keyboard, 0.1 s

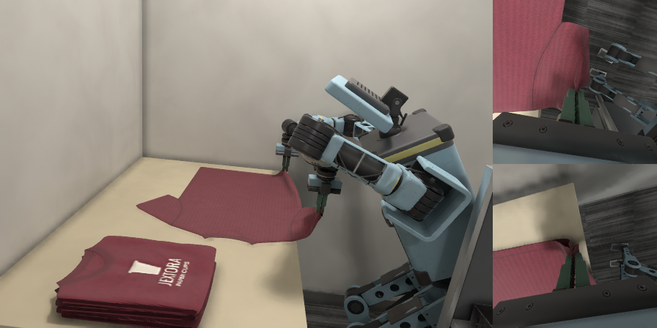R 238 563 1692, 0 100 1, 100 0 -7, 4. L 310 538 1193, -1 100 0, 100 1 -7, 3. Base. Camera 617, 3 31 95, 100 -9 0

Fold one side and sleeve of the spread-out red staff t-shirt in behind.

R> a2 r2 z2 L> a8 r11 w1 x2
